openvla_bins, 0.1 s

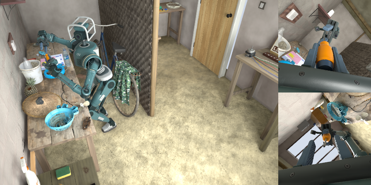R -876 -390 1957, 26 86 -45, 30 37 88, 46. L -819 -316 1905, -53 -71 47, 76 -64 -11, 30. Base. Camera 1349, -1 -79 -62

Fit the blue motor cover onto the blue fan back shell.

124 119 134 128 128 128 107 128 128 128 128 128 128 0 128 128 128
